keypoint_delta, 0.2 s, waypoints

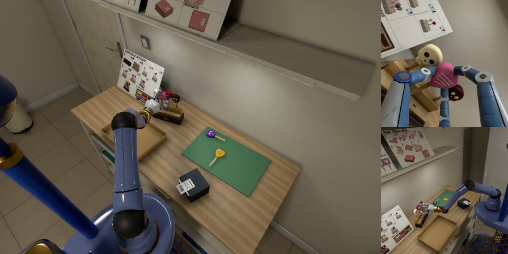R -186 825 1011, 35 7 93, 82 -50 -27, 44, tips 0 -29 146, 25 15 146, -27 16 146. Base. Camera 1026, 0 74 68, 100 1 0

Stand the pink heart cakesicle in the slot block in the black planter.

R485518509520478497494494500t500510496i486491494m514492495 B500499500
